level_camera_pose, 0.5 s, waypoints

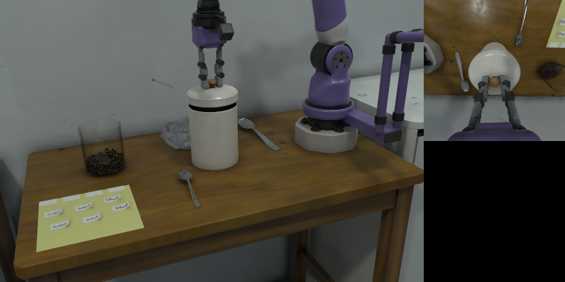R -10 232 874, 0 100 0, -92 0 -39, 19. Camera 419, -2 39 92, 100 4 0
R497558468500600500408500461019

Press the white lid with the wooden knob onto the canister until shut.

R498562468500600500408500461000
